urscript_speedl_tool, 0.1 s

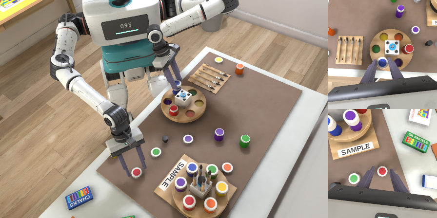R -170 976 471, 16 94 -30, -89 0 -46, 57. L 2 913 862, 31 94 -16, -46 0 -89, 42. Base. Camera 1790, -5 79 61, 100 6 0

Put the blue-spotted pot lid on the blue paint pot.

speedl(in_tool([0.000, 0.000, 0.000, 0.00, 0.00, 0.00]), a=5) # right
rq_move(142) # right
speedl(in_tool([-0.005, 0.000, 0.003, 0.00, 0.00, 0.00]), a=5) # left
rq_move(192) # left
set_base([0.000, 0.000, 0.00])
